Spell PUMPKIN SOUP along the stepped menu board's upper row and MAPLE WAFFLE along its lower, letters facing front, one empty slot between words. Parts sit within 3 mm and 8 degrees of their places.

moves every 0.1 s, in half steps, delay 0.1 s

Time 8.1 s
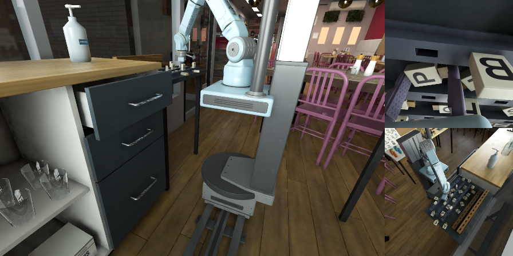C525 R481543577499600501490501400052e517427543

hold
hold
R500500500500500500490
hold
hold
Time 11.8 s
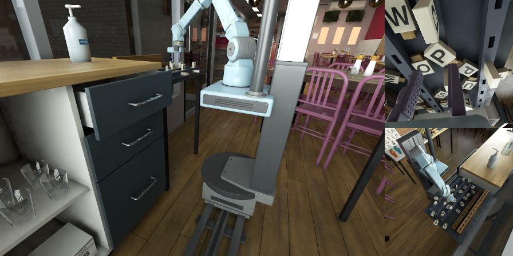C525 R475529588499599485597498477037e532433560

R504496516492440505500
R504502509495464504500
R502510504497484501500
R499514502
R498514499500500500500
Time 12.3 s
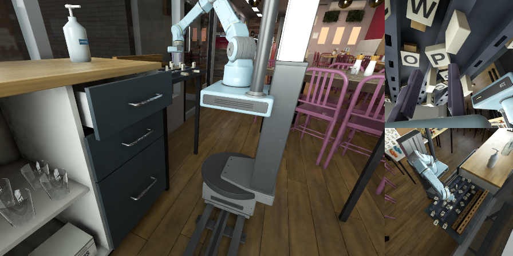C525 R476530592503598480599500517037e533438564

hold
hold
hold
R502522501
R502540501
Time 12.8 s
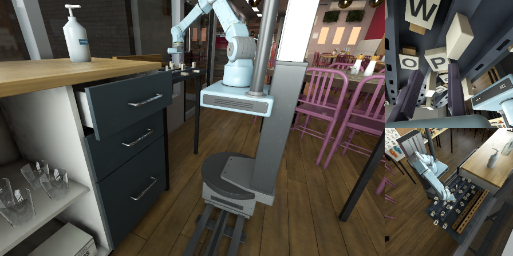C525 R476532591503598480599501517037e533439565

R500536500
R498522499
R498512499
R498506499500500500487
R498500499
